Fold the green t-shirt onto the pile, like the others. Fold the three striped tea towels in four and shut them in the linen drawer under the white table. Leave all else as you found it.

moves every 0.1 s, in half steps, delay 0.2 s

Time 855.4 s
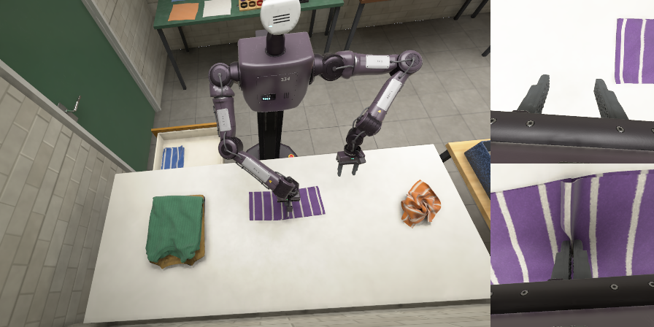C564 R532804334500600491400500495003e468721376 L604770359502592460400500495058e650679440

R494456506502500476500
R496450504502500476500
R499448501502500476500
R499448501502498476500
R499444499501498475500
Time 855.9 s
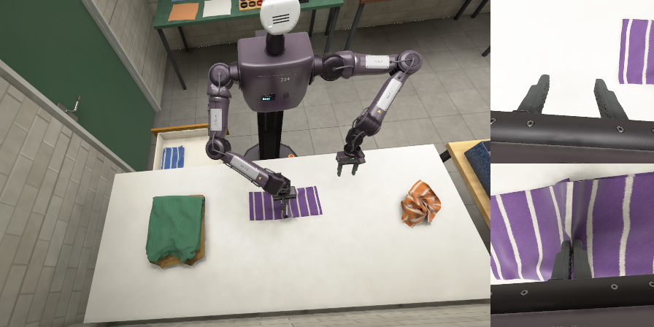C564 R531794335519598493402518495003e454718375 L604770359502592460400500495058e650679440

R499442499501500472500
R497440497501502472500
R497440497501500472500
R500440497501500472500
R500440497499500473500
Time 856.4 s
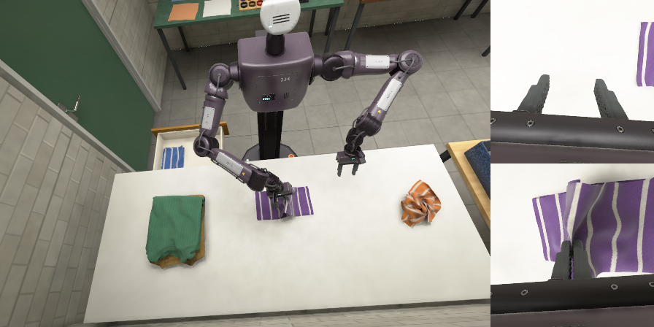C564 R531779334543590493410542495003e440718378 L604770359502592460400500495058e650679440

R499442499501500475500
R499444499502500476500e473492509
R499448499502500479500
R497448497500500480500
R499446499500500477500
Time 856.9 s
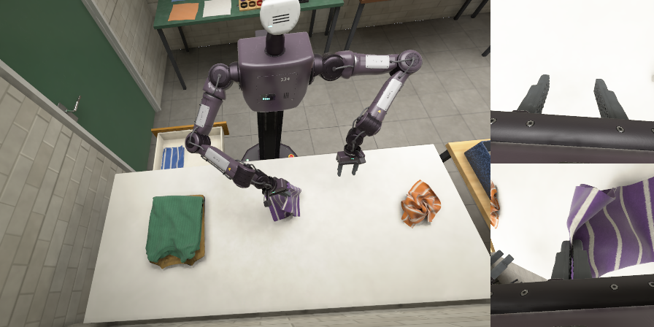C564 R531763333563578493422562496003e431718383 L604770359502592460400500495058e650679440

R499448499502500479500
R497468500500500486500
R499490501
hold
R499498501
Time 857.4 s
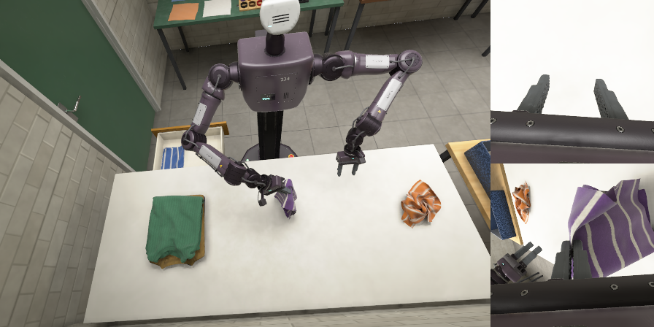C564 R531752332574567494433574497003e426718385 L604770359502592460400500495058e650679440

R497498503
hold
hold
hold
hold
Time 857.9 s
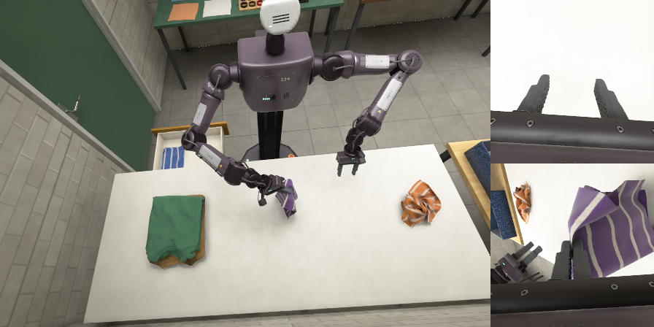C564 R531751332574567494433574497003e426718386 L604770359502592460400500495058e650679440

hold
R464486515500502497500
R429474527497502494500
R414470532496504493500
R423472530497504494500
